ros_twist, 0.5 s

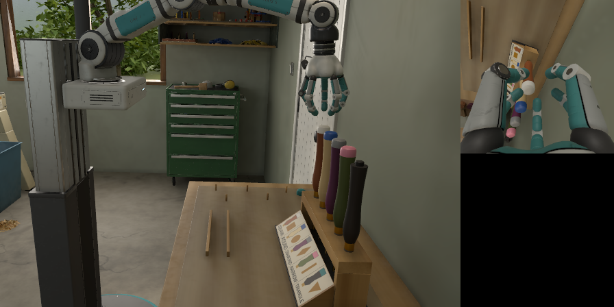R 753 -249 1240, 9 1 -100, 83 -55 7, 55, tips 0 -35 146, 34 -11 147, 21 29 146, -21 28 146, -34 -11 146. Base. Camera 471 -1368 1418, 2 96 -27, 100 -1 3

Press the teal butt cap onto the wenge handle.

twist: {linear: {x: 0.068, y: 0.185, z: -0.185}, angular: {x: 0.00, y: 0.02, z: -0.17}}
gripper: {position: 0.056}
thumb: {thumb_x: 0.000, thumb_y: 0.000, thumb_z: 0.000}
index: {index_x: 0.000, index_y: 0.000, index_z: 0.000}
middle: {middle_x: 0.000, middle_y: 0.000, middle_z: 0.000}
ring: {ring_x: 0.000, ring_y: 0.000, ring_z: 0.000}
little: {little_x: 0.000, little_y: 0.000, little_z: 0.000}
cmd_vel: {linear: {x: 0.000, y: 0.000}, angular: {z: 0.000}}
